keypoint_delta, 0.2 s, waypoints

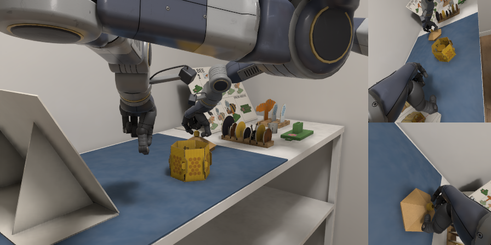R 46 288 1140, 14 98 15, -71 0 70, 23, tips 16 20 107, 17 73 108, 6 43 75, -10 40 66, -22 39 60. L -81 212 719, 0 100 0, 2 0 -100, 34, tips 15 -13 110, 15 -81 111, 6 -44 74, -10 -40 66, -21 -39 60. Base. Camera 340, 0 21 98, 100 0 0

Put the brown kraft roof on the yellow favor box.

R500500500488500511511500489t501513499i501488500m500500500r500500500l500500500 L500500500500500496500500505t500500501i500500500m501500500r500500499l501500500 B500500500
